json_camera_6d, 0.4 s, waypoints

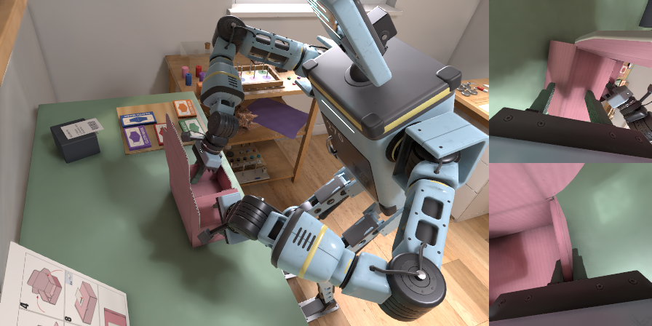R -162 49 1054, -48 76 44, -40 -63 66, 9. L -61 144 863, -35 16 92, -24 -97 8, 58. Base. Camera 760, 10 -75 -65
{"right": {"position": [-0.162, 0.049, 1.054], "rotation": [-0.781, -0.147, -0.607, -0.398, -0.633, 0.664], "gripper": 0.009}, "left": {"position": [-0.061, 0.144, 0.863], "rotation": [-0.904, 0.192, -0.383, -0.240, -0.968, 0.081], "gripper": 0.058}, "base": [0.000, 0.000, 0.000]}

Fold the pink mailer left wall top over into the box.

{"right": {"position": [-0.161, 0.051, 1.053], "rotation": [-0.778, -0.153, -0.609, -0.399, -0.629, 0.668], "gripper": 0.000}, "left": {"position": [-0.068, 0.157, 0.886], "rotation": [-0.847, 0.042, -0.530, -0.364, -0.773, 0.520], "gripper": 0.048}, "base": [0.000, 0.000, 0.000]}
